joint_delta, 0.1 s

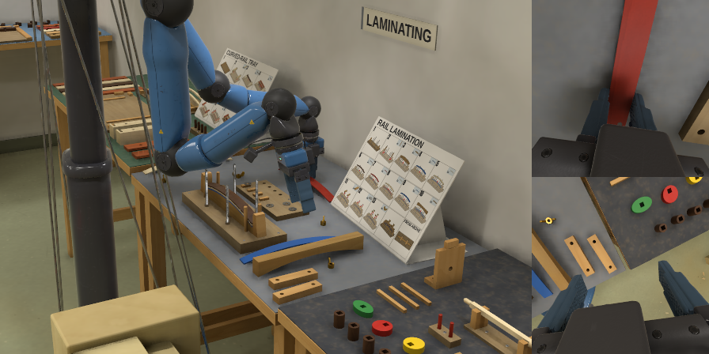R joints 40 -5 133 0 -112 -40, 339 -433 252, 21 -17 -96, -2 -98 17, 94. L joints 6 24 56 0 -80 -81, 562 267 34, 0 0 -100, -97 -25 0, 29. Torso joints 844. Base. Camera -126 -1985 935, 22 91 -36, 97 -24 1

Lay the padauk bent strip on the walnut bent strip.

L499497512500491501471 B500500500
